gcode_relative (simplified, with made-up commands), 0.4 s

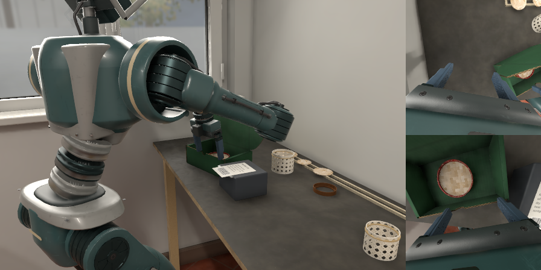R 396 -62 84, 16 -3 -99, -19 -98 0, 105. L 610 148 159, 24 -32 -92, -75 -66 4, 90. Base. Camera -416 -701 454, 74 61 -29, 63 -78 -2

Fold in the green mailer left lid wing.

T1 G91 G1 X0.0 Y0.0 Z0.0 A0.0 B0.0 C0.0 S105.1
T2 G91 G1 X-18.3 Y-8.0 Z-3.0 A-0.4 B0.7 C0.3 S89.8
